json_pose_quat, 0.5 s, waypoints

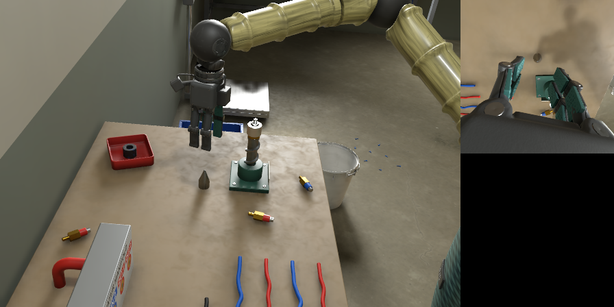R 757 -131 152, 0 0 -100, 0 -100 0, 56. Camera 383 778 751, 27 -79 -55, -93 -36 7
{"arm": {"position": [0.757, -0.131, 0.152], "rotation": [0.002, -1.000, -0.001, 0.002], "gripper": 0.056}}

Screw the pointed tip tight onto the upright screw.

{"arm": {"position": [0.758, -0.131, 0.051], "rotation": [0.003, -1.000, -0.001, -0.001]}}
